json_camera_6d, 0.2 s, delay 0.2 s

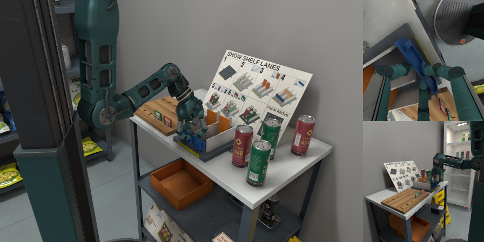R 32 57 1025, 4 84 54, -94 -16 32, 22, tips 0 -25 153, 8 4 145, -21 12 153. Base. Camera 600, 2 -88 -48
{"arm": {"position": [0.032, 0.057, 1.025], "rotation": [-0.349, 0.517, -0.782, -0.936, -0.156, 0.315], "gripper": 0.022, "thumb": [0.000, -0.025, 0.153], "index": [0.008, 0.004, 0.145], "middle": [-0.021, 0.012, 0.153]}, "base": [0.000, 0.000, 0.000]}

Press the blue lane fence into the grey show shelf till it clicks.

{"arm": {"position": [0.032, 0.062, 1.029], "rotation": [-0.349, 0.517, -0.781, -0.936, -0.156, 0.315], "gripper": 0.020, "thumb": [0.000, -0.022, 0.152], "index": [-0.012, -0.007, 0.131], "middle": [-0.018, 0.010, 0.152]}, "base": [0.000, 0.000, 0.000]}
